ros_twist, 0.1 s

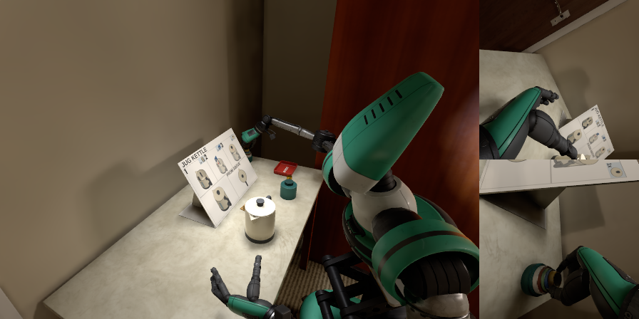R 467 -758 82, 18 -40 -90, 90 43 0, 17, tips 15 23 124, 15 66 125, 7 45 62, -10 43 56, -22 42 51. L 504 140 173, 16 -98 13, -96 -12 27, 96, tips 15 12 123, 21 -106 124, 4 -106 125, -13 -107 122, -28 -104 102. Base. Camera 480 569 705, 2 -89 -46, -100 -1 -2

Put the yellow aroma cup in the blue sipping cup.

right_twist: {linear: {x: 0.000, y: 0.000, z: 0.000}, angular: {x: 0.00, y: 0.00, z: 0.00}}
right_gripper: {position: 0.003}
right_thumb: {thumb_x: -0.010, thumb_y: -0.070, thumb_z: 0.020}
right_index: {index_x: -0.010, index_y: 0.070, index_z: 0.020}
right_middle: {middle_x: 0.000, middle_y: 0.000, middle_z: 0.000}
right_ring: {ring_x: 0.000, ring_y: 0.000, ring_z: 0.000}
right_little: {little_x: 0.000, little_y: 0.000, little_z: 0.000}
left_twist: {linear: {x: 0.000, y: 0.000, z: 0.000}, angular: {x: 0.00, y: 0.00, z: 0.00}}
left_gripper: {position: 0.096}
left_thumb: {thumb_x: 0.000, thumb_y: 0.000, thumb_z: 0.000}
left_index: {index_x: 0.000, index_y: 0.000, index_z: 0.000}
left_middle: {middle_x: 0.000, middle_y: 0.000, middle_z: 0.000}
left_ring: {ring_x: 0.000, ring_y: 0.000, ring_z: 0.000}
left_little: {little_x: 0.000, little_y: 0.000, little_z: 0.000}
cmd_vel: {linear: {x: 0.000, y: 0.000}, angular: {z: 0.00}}
